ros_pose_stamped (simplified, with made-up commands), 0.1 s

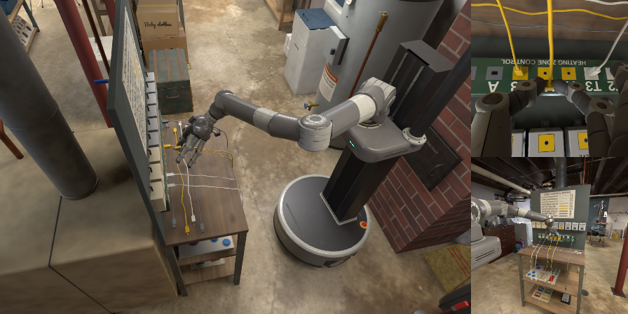R 813 -185 956, 72 1 -69, 5 100 7, 10, tips 0 -18 175, 30 94 177, 0 15 177, -30 94 177. Base. Camera 893 680 1919, -23 -59 -77, -95 32 3
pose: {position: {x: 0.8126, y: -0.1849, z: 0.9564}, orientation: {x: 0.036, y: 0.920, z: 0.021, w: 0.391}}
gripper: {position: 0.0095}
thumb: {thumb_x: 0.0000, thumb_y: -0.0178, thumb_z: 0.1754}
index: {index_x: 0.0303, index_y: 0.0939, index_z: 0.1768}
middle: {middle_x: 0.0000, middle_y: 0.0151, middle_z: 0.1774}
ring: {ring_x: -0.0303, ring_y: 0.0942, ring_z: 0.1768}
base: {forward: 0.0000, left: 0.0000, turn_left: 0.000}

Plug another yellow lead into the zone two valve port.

pose: {position: {x: 0.8278, y: -0.1879, z: 0.9305}, orientation: {x: 0.034, y: 0.914, z: 0.018, w: 0.403}}
gripper: {position: 0.0000}
thumb: {thumb_x: 0.0000, thumb_y: -0.0092, thumb_z: 0.1722}
index: {index_x: 0.0303, index_y: 0.0937, index_z: 0.1770}
middle: {middle_x: 0.0000, middle_y: 0.0005, middle_z: 0.1711}
ring: {ring_x: -0.0303, ring_y: 0.0940, ring_z: 0.1769}
base: {forward: 0.0001, left: 0.0000, turn_left: 0.000}
